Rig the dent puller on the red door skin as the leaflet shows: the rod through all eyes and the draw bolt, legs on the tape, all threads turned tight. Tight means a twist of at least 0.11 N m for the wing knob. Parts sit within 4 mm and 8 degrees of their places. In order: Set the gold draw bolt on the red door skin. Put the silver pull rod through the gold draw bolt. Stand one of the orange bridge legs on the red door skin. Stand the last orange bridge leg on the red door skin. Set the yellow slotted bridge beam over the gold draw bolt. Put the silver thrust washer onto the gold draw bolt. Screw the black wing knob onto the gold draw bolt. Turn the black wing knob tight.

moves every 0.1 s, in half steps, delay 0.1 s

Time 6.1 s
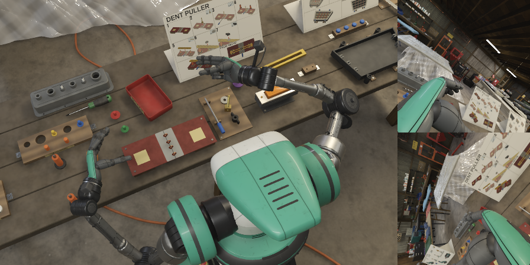C563 R497773444401493486485566574096t515488623i524605624m506606625r490540566l478539560e619806431 L430798391574514566564516425096t515512623i521394624m504394625r487393622l472396602e453862309

R484508440440468520500e514504492
R488498444434470524500e514504492
R494488450428472526500e518504490
R500480460422474528500e518506490
R506468472418478530500e518506488
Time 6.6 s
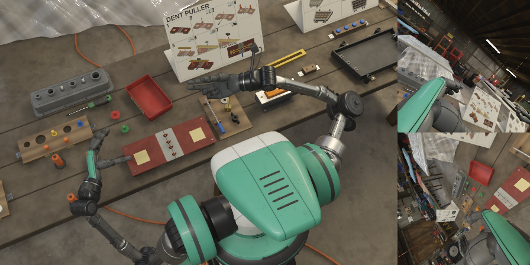C563 R495771431410464476458587525096t515488623i524605624m506606625r490540566l478539560e622807429 L430798391574514566564516425096t515512623i521394624m504394625r487393622l472396602e453862309

R510464488414484530500e514508490
R514458506410488532500e516506488
R516460526406492530500e514506490
R518464546402498530500e516504488
R522476562400502528500e516506488
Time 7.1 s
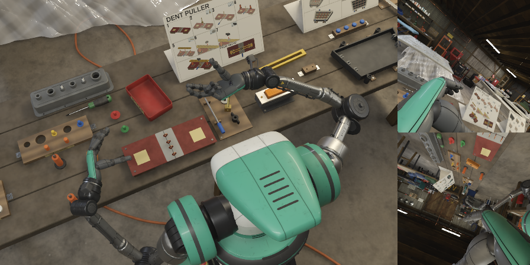C563 R499761435424435511438565456096t515488623i524605624m506606625r490540566l478539560e627808426 L430798391574514566564516425096t515512623i521394624m504394625r487393622l472396602e453862308

R524488578398506526500e516506488
R526506590398510522500e516506488
R526524598398514520500e516504488
R528544598400518516500
R530564594400520512500
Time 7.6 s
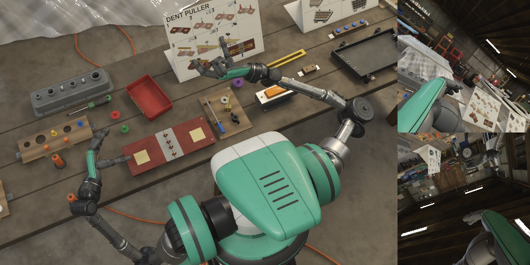C563 R506764460439459568426500433096t515488623i524605624m506606625r490540566l478539560e631808423 L430798391574514566564516425096t515512623i521394624m504394625r487393622l472396602e453862309

R530578586402520510500
R532592576406520506500e514502488
R532602560410520502500e514502488
R532608544412520500500e514500488
R532610528416520498500e510500490
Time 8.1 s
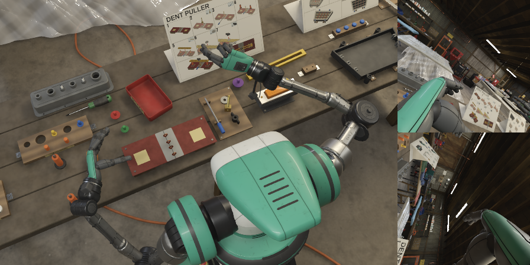C563 R514789478454522586418453468096t515488623i524605624m506606625r490540566l478539560e634809420 L430798391574514566564516425096t515512623i521394624m504394625r487393622l472396602e453862309

R532606514422518496500e510498490
R530602502426516494500e510496492
R528592492432514494500e510496492
R526586484438512494500e506498494
R524574478444510494500e508500492
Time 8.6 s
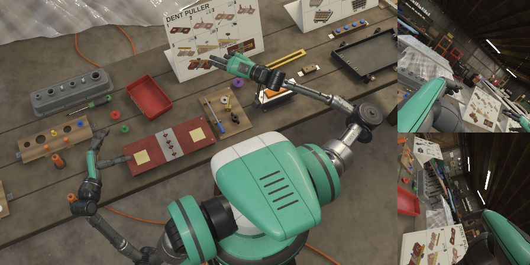C563 R521816478466571561414450510096t515488623i524605624m506606625r490540566l478539560e637808418 L430798391574514566564516425096t515512623i521394624m504394625r487393622l472396602e453862309

R522564476452508492500
R520552474458508492500
R516542476466506494500
R512532478472504496500
R508522484480502496500
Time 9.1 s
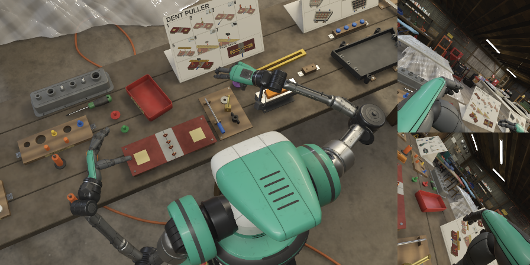C563 R526830471473589535413461531096t515488623i524605624m506606625r490540566l478539560e638808416 L430798391574514566564516425096t515512623i521394624m504394625r487393622l472396602e454862308

R506514490486502498500
hold
R502502498
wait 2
R500500500i500498501
R500506500t500506501i500491501m500494500
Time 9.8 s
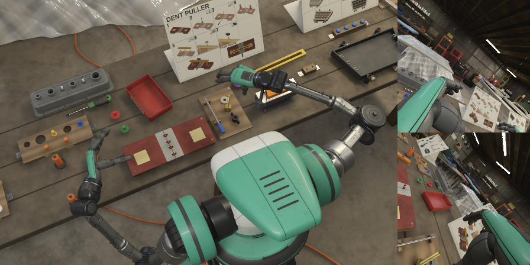C563 R527832470474592530413464534096t515488623i524605624m506606625r490540566l478539560e639808416 L430798391574514566564516425096t515512623i521394624m504394625r487393622l472396602e454862308

R498512500500500498500t500511501i500486501m500488500
R498516502t500511501i500488500m500488500
R496516502t500513500i500490499m500488500
R498516500t500513500i500489500m500488500
R498514500t500513500i500488500m500488500
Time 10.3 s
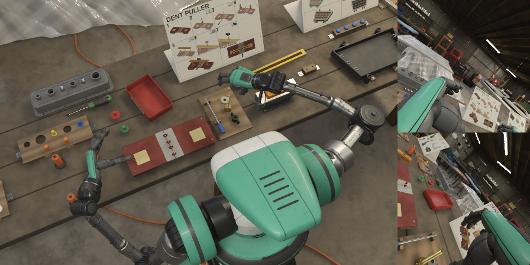C563 R527836470475592530413465534068t515505624i524586625m506589625r490540566l478539560e638809416 L430798391574514566564516425096t515512623i521394624m504394625r487393622l472396602e454862308

R498514500t500513500i500487500m500488500
R498518500498500500500t500511500i500488500m500488500
R498528500t500510500i500493500m500488500
R498540500t500509500i500495500m500495500
R498554500t500502500i500497500m500495500
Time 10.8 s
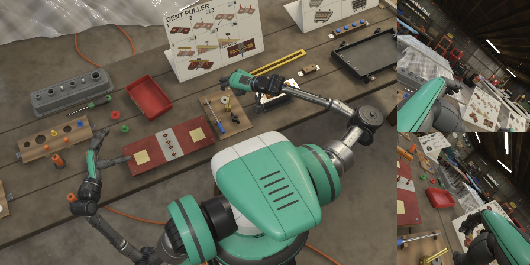C563 R526842470475592529413465534035t515522624i524571625m506572625r490540566l478539560e638811416 L430798391574514566564516425096t515512623i521394624m504394625r487393622l472396602e454862308

R500566500500498498500t500503500m500497500
R502560500t500502499m500497499
R502544500500500500500t501512498i499494499m500494498r500500498l501500498
R500522498t500501500i500499500m500499500r500500499l501500500
Rt500506499i500496499m500496499r500500499l501500499
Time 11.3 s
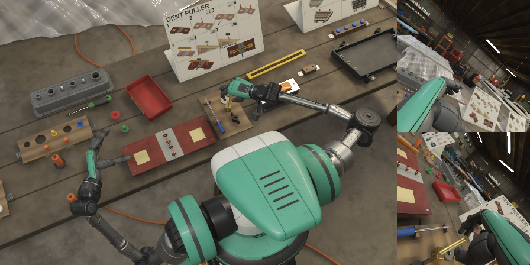C563 R526854470475592529412466534021t516530623i523566625m506566624r490540565l479539559e637814415 L430798391574514566564516425096t515512623i521394624m504394625r487393622l472396602e454862308

R500500500t499495501i500503500m500502501r500500501l500500501
hold
Rt500496501i500503501
Rt500504500i500497500m500496500
Rt500505500i500496500
Rt500505500i500495500
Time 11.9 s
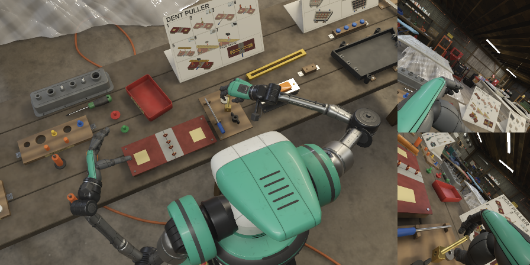C563 R526854470475592529412466534024t515528624i523567625m506566625r490540566l479539560e637814415 L430798391574514566564516425096t515512623i521394624m504394625r487393622l472396602e454862308

Rt500504500i500496500m500496500
Rt500503500i500496500m500496500
Rt500504500i500495500m500496500
Rt500504500i500496500m500496500
Rt500504500i500496500m500496500
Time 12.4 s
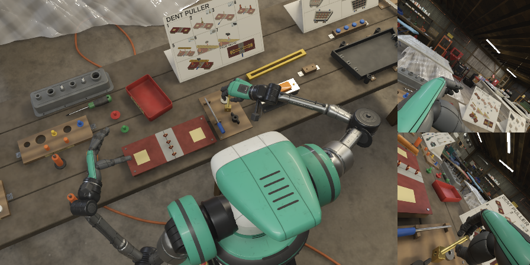C563 R526854470475592529412466534011t515534624i524560625m506559625r490540566l479539560e637814415 L430798391574514566564516425096t515512623i521394624m504394625r487393622l472396602e454862308

Rt500504500i500495500m500496500
Rt500504500m500496500
Rt500499500i500495500m500496500
Ri500500499m500496501
Rt500504499i500498499m500500499
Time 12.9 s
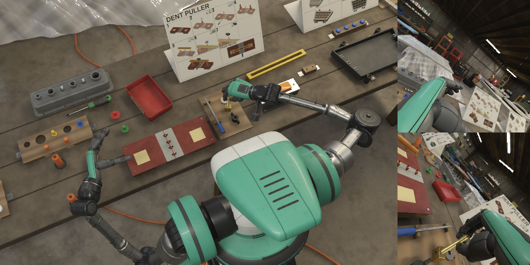C563 R526854470475592529412466534004t515535625i524555626m506553625r490540566l479539560e637814415 L430798391574514566564516425096t515512623i521394624m504394625r487393622l472396602e454862308

Rt501510498i499498499m500499499r500500498l500500498
R500492500r500500497l501500497 L496496498500502506500t500495501i500505501m500506500r500506500l500504502
R500480500t501507498i499496499m500499499 L492490496498504518500t500489501i500511501m500511500r500511500l500508504
R500458500i499494498m500498499r500500497l501501497 L484486492496506534500t500489501i500512501m500512500r500512500l500508504
R498436500i499493498r500500497 L478486488492510550500t500488500i500512500m500512500r500512500
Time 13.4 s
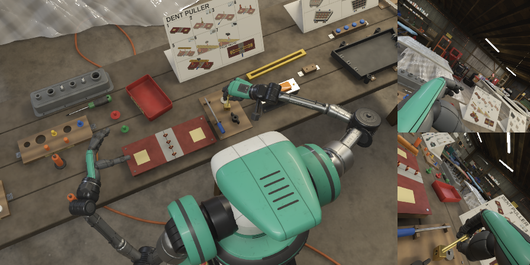C563 R526852470475592529412466534001t515539624i524556626m506553624r490540563l479539557e638813416 L429797390574520565561521424087t515504624i521403626m504402625r488401622l472401605e449859309

R486424490500496500500l500500498 L472486486492512562500t500488500i500511500m500512500r500512500l501506503
R462426472500492498500t501506498r500501497l500500498 L470488484492512568500t500488500i500511500m500512500r500512500l501510503
R438442454498486496500 L472490484492512568500t500487500i500511500m500512500r500512500l500514502
R422460442496484494500e442512546 L472494484490514568500t500498500i500500499m500501500r500505500l500509501
R416476438496482494500t502507498i499495498r500501499l500501499e434514546 L474504486490514568500t500494500i500502500m500501500r500505500l500507500
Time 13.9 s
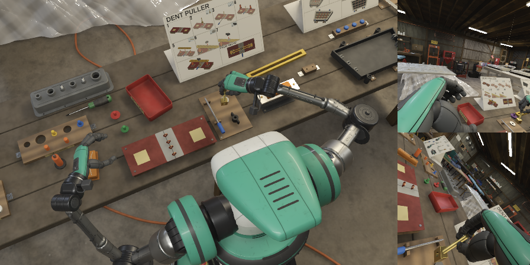C563 R518836464475593526410468528000t514538624i524555626m506552624r490541559l479540554e630813422 L422796386557561554535541416052t515487624i521420626m504420625r488420622l473416609e433846307

R414486436496482496500e428516544 L474518486490514568500t500499500i500504500m500504500r500503500l500501500
R414490436496480496500 L476540486492512566500t500497500i500505500m500505500r500504500l500504500
R416496436496480496500 L478568486492512562500t500497500i500505500m500505500
R414496436496480496500 L482592488494510552500t500496500i500501500m500500499
R414498436496482496500 L486606492494508538500t500499500i500502500m500502500
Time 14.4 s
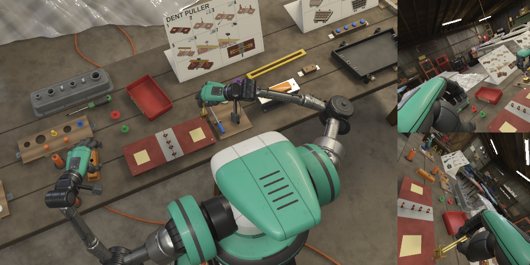C563 R496834447476595519405473514000t514538624i525555626m506552624r490541559l478541553e611818432 L414807382520588543501544410045t515483624i521424625m504423625r488424622l473422609e433846303

R412500436496482494500 L492610494496506526500t500498500
R414502436496482494500 L496610496498504516500t500495499i500504500m500503500
R416508438496482496500e412500512 L498608498498502508500t500499500i500501500m500501500
R422512440496482496500 L498604500t500501500i500499500
R436516452498486498500t503507498i498495498 L500590500500500502500m500499500
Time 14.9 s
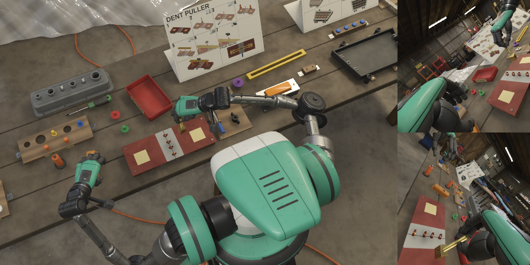C563 R475835431478597512402478500000t514538624i525555626m506552624r490541559l478541553e588819436 L412835381506591540490541409039t515480624i521426625m504426625r488424622l472422609e450858299

R460522468498490500500 L500568500
R482522486 L502540500
R496512496 L502516500
R500502500500500500500 L502504500
hold
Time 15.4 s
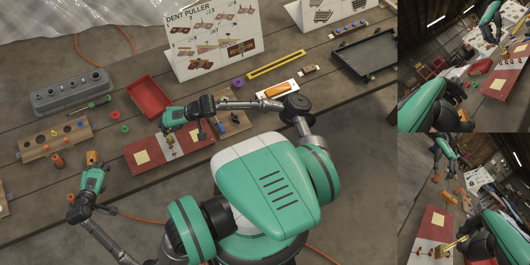C563 R467840425478597509402479494000t515538624i524555626m506552624r490541559l478541553e582820435 L412848381505591541490541409042t515482624i521425625m504425625r488424622l473422609e456861297

hold
R498498498500504500500
R498500500500508500500
R498500498500510500500
R498502500500510500500t503507498i498494498m500500501 L500498500
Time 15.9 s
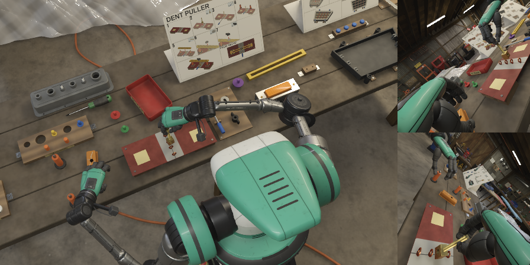C563 R467840425479597510402479497000t515538624i524555626m506552624r490541559l478541553e582821435 L412848381506591541490541409042t515482624i521425625m504425625r488424622l473422609e456861297

R498502498502510500500
R498502500502510500500
R498502498500510500500
R498502500500510500500
R498504498500508500500
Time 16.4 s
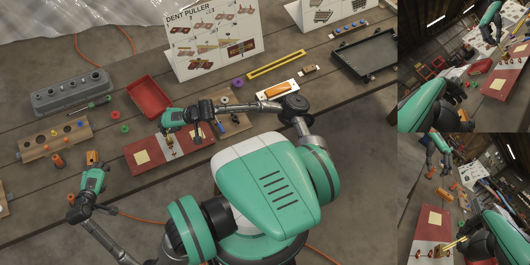C563 R466841425480597512402479506000t515538624i524555626m506552625r490541559l478541553e580821435 L412848381506591541490541409042t515482624i521425625m504425625r488424622l472422609e456861297

R498504498500506500500
R500510498
R500512500
hold
hold
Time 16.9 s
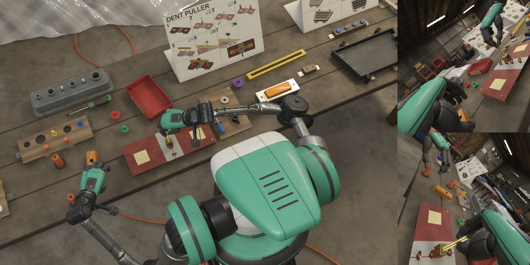C563 R466843425480597513403479509000t515539624i524555626m506552625r490541559l478541553e580822434 L412847381506591541490541409042t515482624i521425625m504425625r488424622l473422609e456861297

hold
R502498500
R502492498502500500500
R504492498506498502500
R506494496510496506500
R508500496510494506500
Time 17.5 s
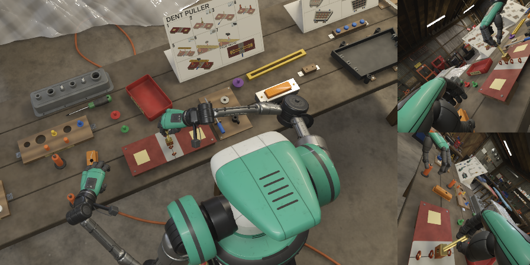C563 R467842425479597515403478508000t515539624i524556626m506552625r490541559l478541553e581822434 L412848381506591541490541409042t515482624i521425625m504425625r488424622l473422609e456861297

R506500496508496506500
R504500498
hold
hold
Rt502505499m500499499
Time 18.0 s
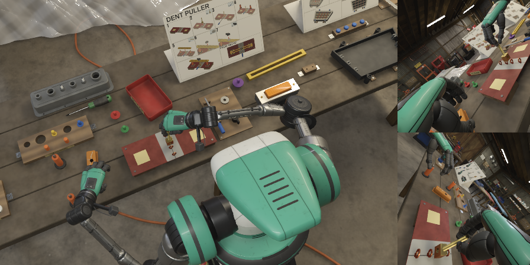C563 R467842425476595519403474505000t515539624i524556626m506552625r490541559l478541553e583823434 L412848381506591541490541409042t515482624i521425625m504425625r488424622l473422609e456861297

hold
R500498500500498500500
R498498500
R496502500500498500500
R498508498
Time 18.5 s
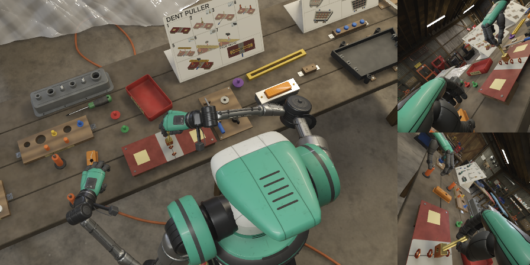C563 R467842425476595519403474504000t515538625i524555626m506551625r490541559l478541553e583823434 L412848381506591541490541409042t515482624i521425625m504425625r488424622l473422609e456861297

R500508498
hold
R500506502
R500506502
hold
